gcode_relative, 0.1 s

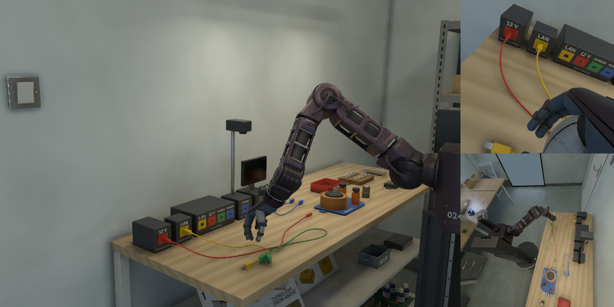R 326 -528 84, 32 5 -95, -40 -90 -18, 24, tips 12 21 104, 20 57 105, 6 57 105, -8 33 55, -18 33 50. Base. Camera 1422 39 574, -84 -50 -20, -51 86 1

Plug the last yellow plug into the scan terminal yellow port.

G91 G1 X-2.6 Y3.1 Z-6.2 A-2.0 B0.8 C1.9 S23.7
